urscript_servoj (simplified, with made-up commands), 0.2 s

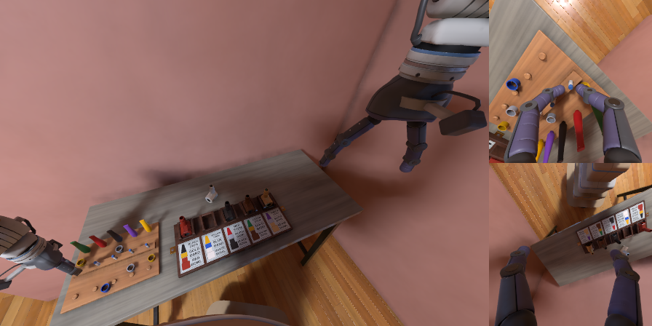R joints 151 17 -122 100 -72 55 75, 345 -192 448, 0 0 -100, 0 100 0, 126, tips 0 -74 146, 0 74 147. L joints 88 93 -122 100 -56 -6 -12, 196 568 57, 0 0 -100, 30 95 0, 17, tips 0 17 146, 0 -16 147. Torso joints 639. Base. Head 6 43. Camera 97 11 655, 73 7 -68, 10 -99 0
right: servoj([2.6426, 0.3043, -2.1260, 1.7427, -1.2555, 0.9579, 1.3018])
right: rq_move(0)
right: set_thumb([0.000, -0.074, 0.146])
right: set_index([0.000, 0.074, 0.147])
left: servoj([1.5288, 1.6201, -2.1283, 1.7482, -0.9746, -0.0982, -0.2063])
left: rq_move(221)
left: set_thumb([0.000, 0.017, 0.146])
left: set_index([0.000, -0.016, 0.147])
set_torso([0.639])
set_base([0.000, 0.000, 0.0000])
set_head([0.1018, 0.7418])

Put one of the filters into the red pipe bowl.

right: servoj([2.6431, 0.3051, -2.1256, 1.7440, -1.2557, 0.9578, 1.3022])
left: servoj([1.5073, 1.6047, -2.1471, 1.7326, -0.9301, -0.0956, -0.2075])
left: rq_move(242)
left: set_thumb([0.000, 0.011, 0.146])
left: set_index([0.000, -0.011, 0.147])
set_base([0.000, 0.000, -0.0001])
